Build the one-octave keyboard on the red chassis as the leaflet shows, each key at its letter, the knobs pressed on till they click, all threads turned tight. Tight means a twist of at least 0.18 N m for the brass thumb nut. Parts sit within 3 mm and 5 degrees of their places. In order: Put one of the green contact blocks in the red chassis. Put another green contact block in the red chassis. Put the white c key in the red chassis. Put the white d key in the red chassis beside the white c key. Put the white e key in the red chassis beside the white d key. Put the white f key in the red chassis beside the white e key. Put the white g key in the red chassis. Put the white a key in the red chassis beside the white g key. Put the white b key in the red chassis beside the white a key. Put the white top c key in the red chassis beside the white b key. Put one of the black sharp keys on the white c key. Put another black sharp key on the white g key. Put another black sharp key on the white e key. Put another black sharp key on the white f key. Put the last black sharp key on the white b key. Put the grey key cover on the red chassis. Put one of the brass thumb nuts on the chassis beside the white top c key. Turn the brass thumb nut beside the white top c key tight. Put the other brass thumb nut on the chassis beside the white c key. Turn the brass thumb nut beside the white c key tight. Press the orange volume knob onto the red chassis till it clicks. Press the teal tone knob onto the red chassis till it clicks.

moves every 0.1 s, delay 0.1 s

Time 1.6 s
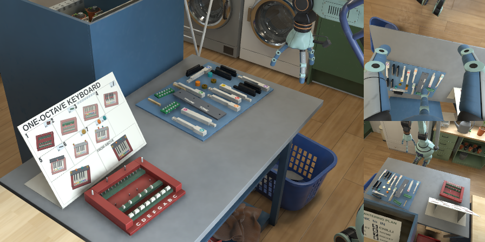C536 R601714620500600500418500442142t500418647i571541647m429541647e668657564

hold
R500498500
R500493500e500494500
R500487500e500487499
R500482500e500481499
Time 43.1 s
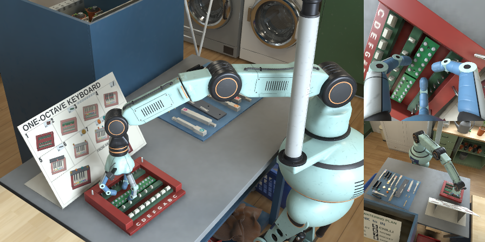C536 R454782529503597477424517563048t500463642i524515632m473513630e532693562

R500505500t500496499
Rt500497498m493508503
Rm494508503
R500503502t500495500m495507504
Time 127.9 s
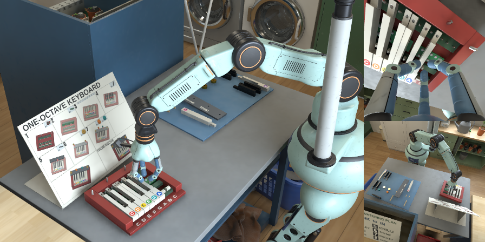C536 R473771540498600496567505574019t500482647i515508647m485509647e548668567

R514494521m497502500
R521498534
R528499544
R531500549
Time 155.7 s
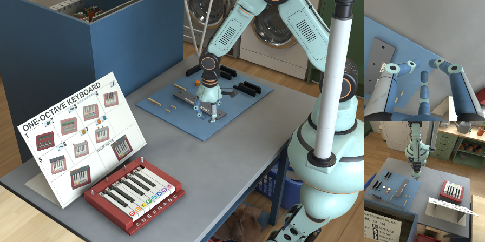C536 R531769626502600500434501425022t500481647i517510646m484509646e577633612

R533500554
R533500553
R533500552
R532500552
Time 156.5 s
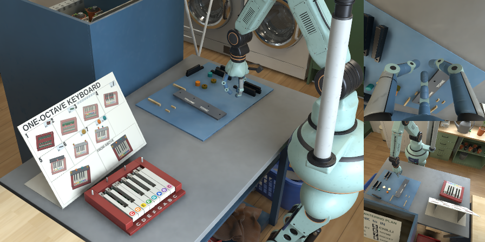C536 R560769671501600499434500425022t500481647i517510646m484510646e592634635

R532500552
R530501548501500500500
R524506540
R516512527
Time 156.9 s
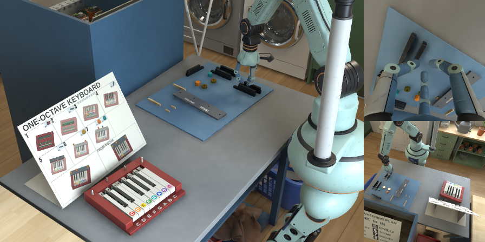C536 R574769693500600499434500425022t500481647i517510646m484510646e599638646

R508514514
R502511505
R500506501
hold
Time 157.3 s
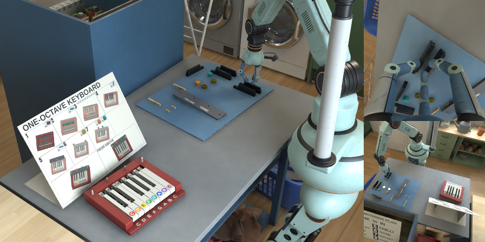C536 R577774698501600499434500425022t500481647i517510646m484510646e598642650

hold
hold
R499502500
R499504499500501500500
R499505500
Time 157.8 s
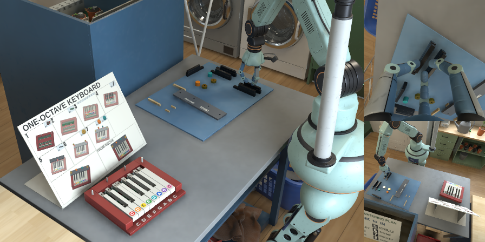C536 R577775698501600500434500425022t500481647i517510646m484510646e598642650

R499505500
R500504500
R500504500
hold
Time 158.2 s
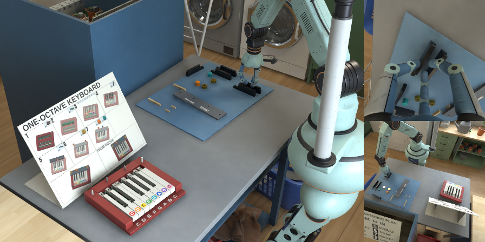C536 R577777698501600500433500426022t500481647i517510646m484510646e598643651

hold
Rt500505500i496498500m504498500
hold
Rt500505500i496498500m504498500
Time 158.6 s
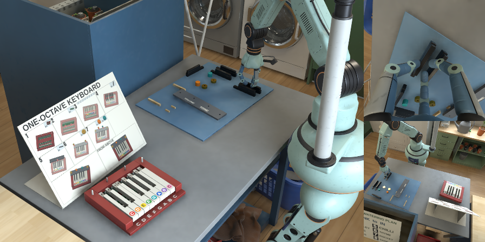C536 R576777698501600500433500426018t500483647i515509647m485509647e598644651

Rt500505500i496497500m504497500
Rt500500499i496497500m504497500
Ri495497500m505497500
Rt500500499i495496499m505496499
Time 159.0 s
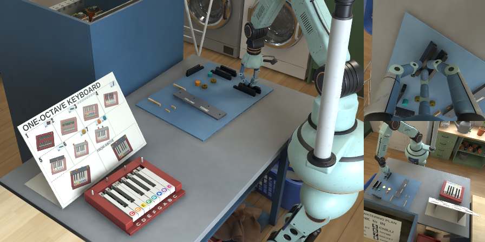C536 R576777698501600500433500426012t500485647i511507647m489507647e598643651

Ri495497499m505496499
Rt500501500i495497499m505496499
Rt500503499i497498499m503498499
Rt500507497i493496495m507496495
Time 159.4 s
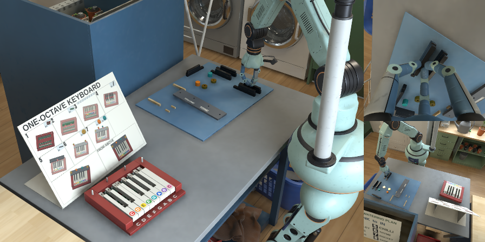C536 R576777698501600500433500426006t500483647i507504647m493504647e598643651

hold
Rt500508497i493496496m507496496
R500497500
R500492500i492496496m508496496
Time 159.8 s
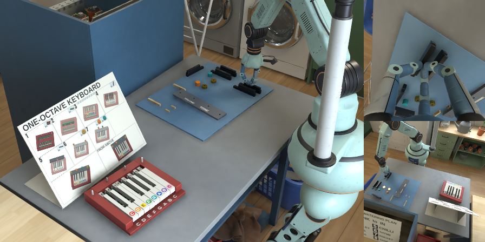C536 R577777698501600500433500426001t500489645i506503646m494503646e598643651

R500485500t500505498i491495495m509495495
R500479500t500506497i490495494m510495494
R500476500t500507496i489494493m511494493
R500477500t500508496i488494493m512494493
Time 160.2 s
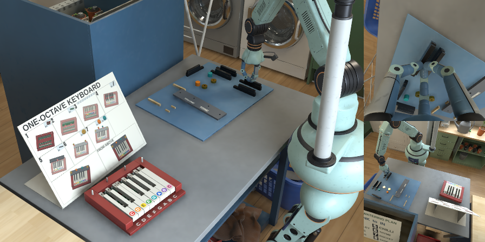C536 R576770698501600500433500426000t500488646i506503646m494503646e600638647

R500482500t500509496i487493492m513493492
R500488500t500510495i486492491m514492491
R500495500
R500498500
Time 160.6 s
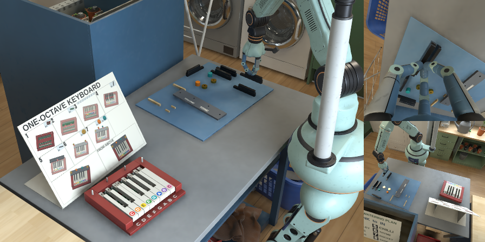C536 R577763698501600500433500426000t500488646i505503646m494503646e601636644

hold
hold
R500502500
R500504500
R500508500
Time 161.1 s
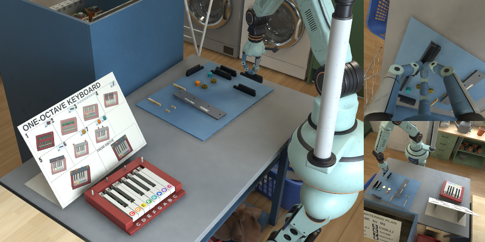C536 R577763698501600500433500426000t500488646i505503646m494503646e601636644

R500512500
R500515500
R500515500
R500514501
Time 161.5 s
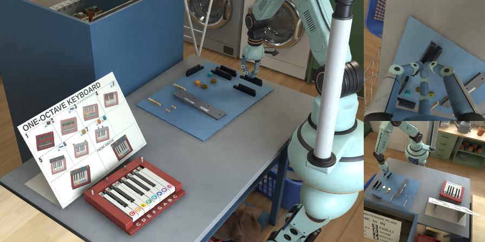C536 R577769698501600500433500426000t500488646i505503646m494503646e600639647

R501514500
R501514500501500500500
R500513500
R500510500
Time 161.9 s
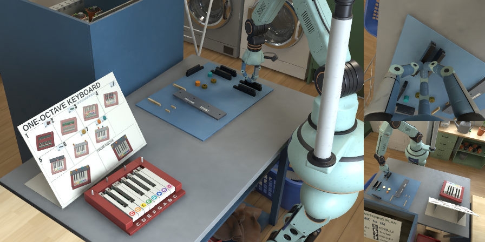C536 R577775698501600500433501426000t500488646i505503646m494503646e598642650

R500506500m514493491
Rt500506496i492496494m508496494
Rt500498499i503502498m498502498
Rt500493501i510506501m490506501
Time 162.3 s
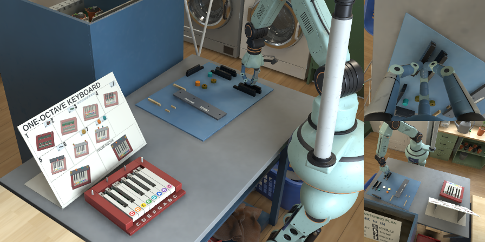C536 R577777698501600500433501426000t500488645i506503646m494503646e598643651

Rt500492501i510507501m490507501
Rt500493502i508505502m492505502
Rt500496501
Rt500497501
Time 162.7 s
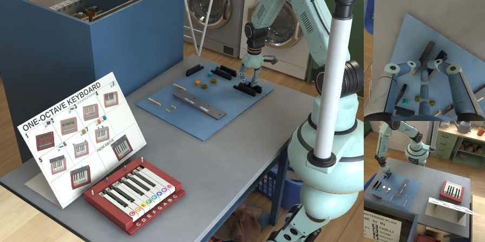C536 R577777698501600500433501426021t500481646i515509646m485509646e598643651

Rt500498501
R500498500t500499500
R500496500
R500495500t500501500
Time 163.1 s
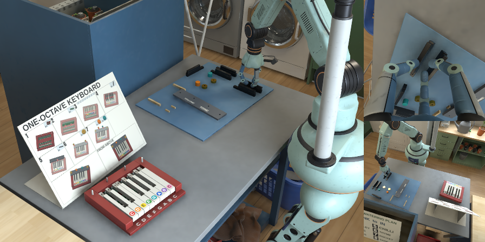C536 R577776698501600500433501426023t500479647i516509647m484509647e598643650

R500495500t500502500
R500496500
hold
hold
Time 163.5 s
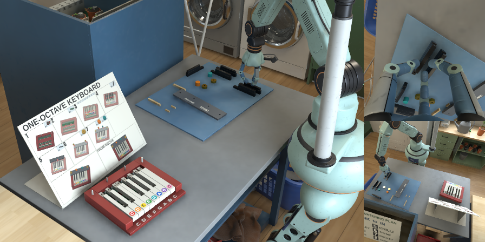C536 R577774698501600500433501426022t500480647i516509647m484509647e598642650

hold
R504498499
R511494496
R526487489
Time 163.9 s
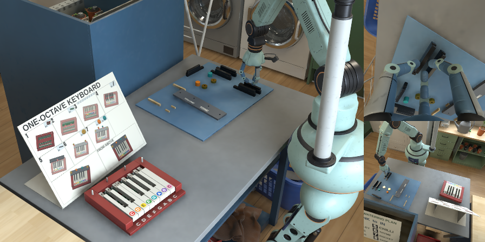C536 R579773697501600500433501426022t500481647i516509647m484509647e600640649

R539483484
R546487481500501500500
R544494482
R531501487
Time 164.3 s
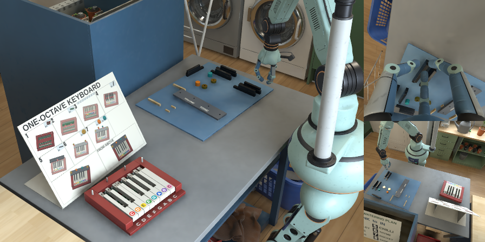C536 R597768690500600501432501426022t500481647i516509647m484509647e610632643

R517506493
R506505497
R501502499
hold
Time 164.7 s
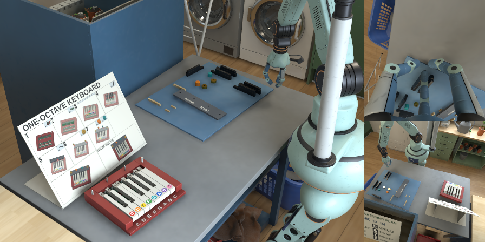C536 R601770688501600501432501426022t500481647i516509647m484509647e611632643

hold
B500502500
B499507500
B499515500
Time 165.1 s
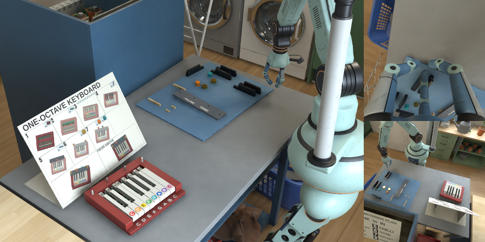C536 R601770687501600500432501426022t500481647i516509647m484509647e611632642

B498522499
B498527499
B498531499
B498532500
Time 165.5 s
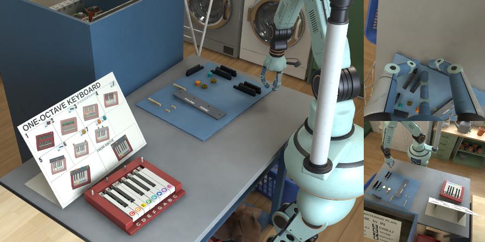C536 R595770677501600500432501426022t500481647i516509647m484509647e605632633

R500500500 B497532500
B497529500
B498524499
B499518499
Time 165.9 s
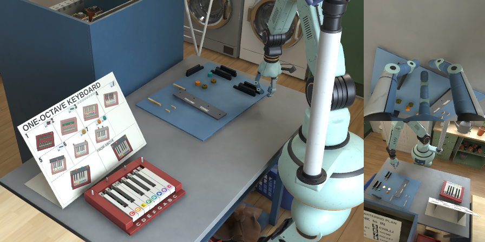C536 R588769666501600501432501426022t500481647i516509647m484509647e598632622

B499511500
hold
hold
hold
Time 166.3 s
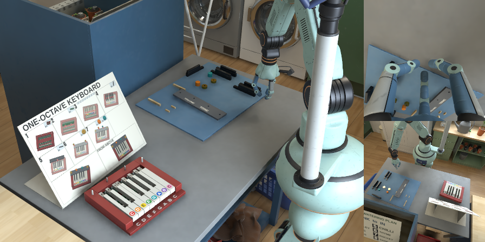C536 R587770664501600501432501426022t500481647i516509647m484509647e597632620

hold
hold
hold
hold
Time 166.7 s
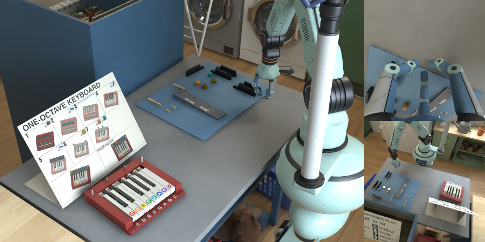C536 R587770664501600501432501426022t500481647i516509647m484509647e597632620

R499497503
R497493508
R494492520
R490494533
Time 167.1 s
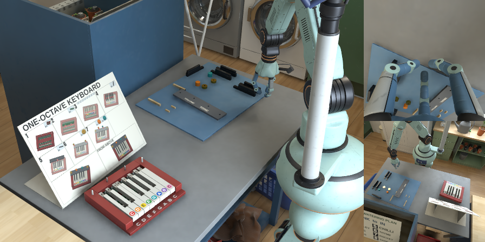C536 R586767668501600501432501426022t500481647i516509647m484509647e597632620

R486497545
R484500550
R484504549
R486508542500501500500
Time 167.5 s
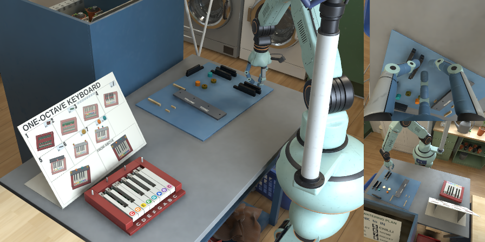C536 R579767689501600500432500426022t500481647i516509647m484509647e594641630

R490514530
R494518518
R498515508
R500509502
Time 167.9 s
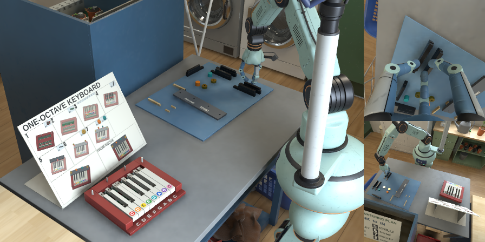C536 R576774698501600499432500427022t500481647i516509647m484509647e592650637

hold
hold
R500500500
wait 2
R500503500
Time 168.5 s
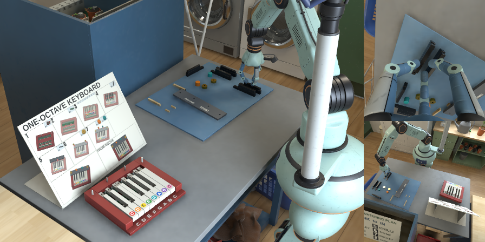C536 R577775698501600500432501427022t500481647i516509647m484509647e592650637

R499505500500499500500
R499506500
R500506499
R500504499
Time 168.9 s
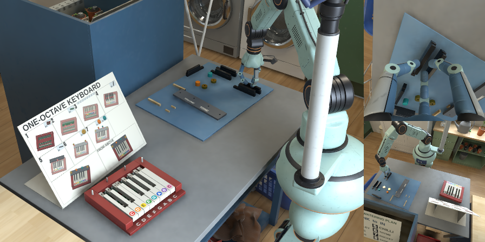C536 R576777697501600500432501426022t500481647i516509647m484509647e592652638

R500502500
hold
Rt500506500i496498500m505497500
hold
Rt500506500i495497500m505497500
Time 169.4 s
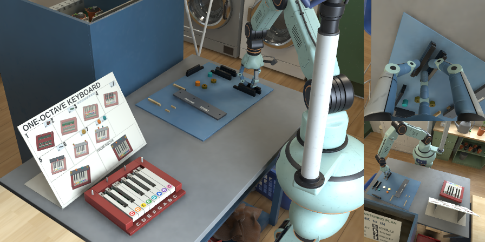C536 R576778697501600500432501426017t500483647i515508647m486508647e592652638

Rt500501500i495497500m505497500
Rt500500499i495497500m506496499
Ri495497499m506496499
Ri494496499m506496499
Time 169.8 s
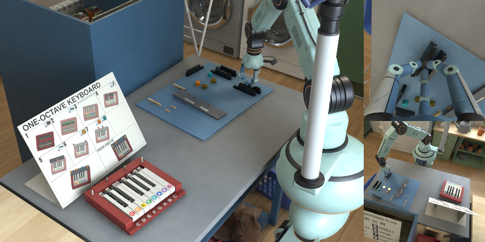C536 R576777697501600500432501426010t500484647i510506647m491506648e592652638

Rm505496499
Rm503498499
Rt500507497i494496496m507495495
Rt500508497i493496495m508495495
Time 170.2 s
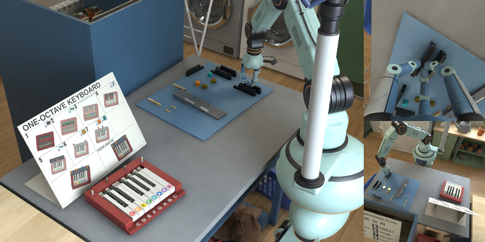C536 R576777697501600500432501426005t500484647i506504647m494504647e592652638

Rt500508497i493496495m508495495
R500499500
R500496500
R500490500t500505498i493496496
R500483500t500505498i492496496m509495495
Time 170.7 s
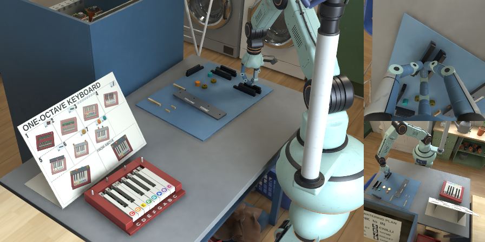C536 R576775697501600500432501426001t500488646i507503646m495503646e592651637

R500482500i490496495m510495494
R500487500t500506497i489495494m511494493
R500493500t500507496i488494493m512494492
Rt500508496i488494492m513493492
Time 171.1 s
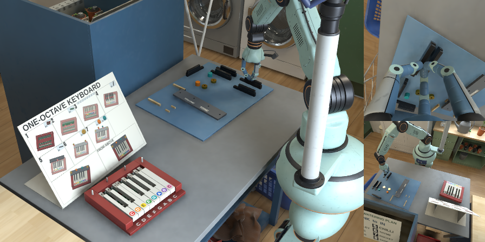C536 R576770697501600500432501426000t500488646i506502646m495502646e593647635

Rt500509495i487493491m514493490
R500500500t500510495i486493490m515492490
hold
R499498498i486493491
